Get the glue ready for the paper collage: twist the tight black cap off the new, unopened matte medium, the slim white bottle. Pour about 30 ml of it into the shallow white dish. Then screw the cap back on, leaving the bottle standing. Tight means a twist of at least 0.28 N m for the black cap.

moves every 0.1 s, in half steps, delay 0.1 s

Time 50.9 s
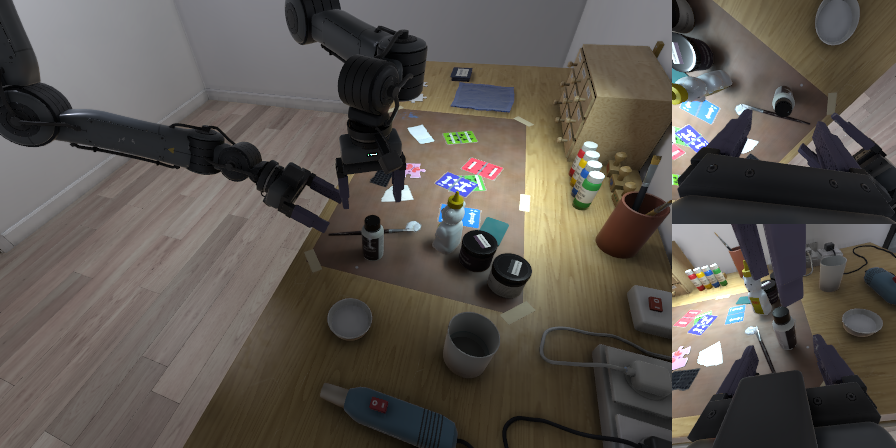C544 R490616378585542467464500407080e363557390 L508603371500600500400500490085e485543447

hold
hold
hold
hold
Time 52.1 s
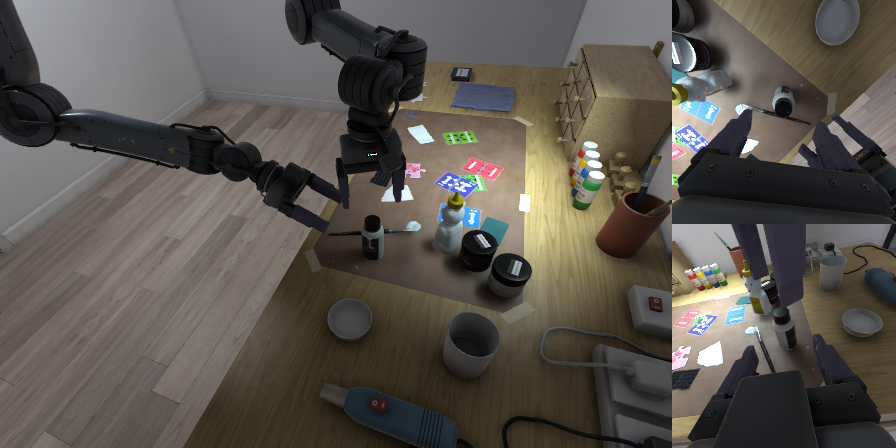C544 R490616378585542467464500407080e363557390 L508603371500600500400500490085e485543447

hold
hold
hold
hold
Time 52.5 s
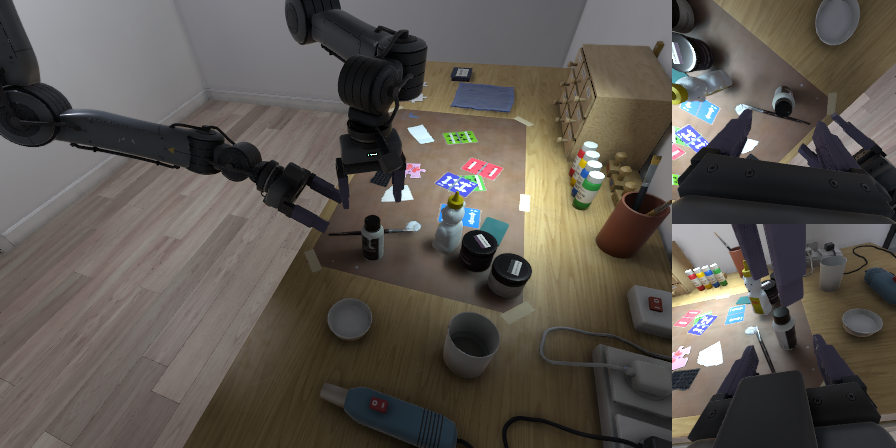C544 R490616378585542467464500407080e363557390 L508603371500600500400500490085e485543447

done
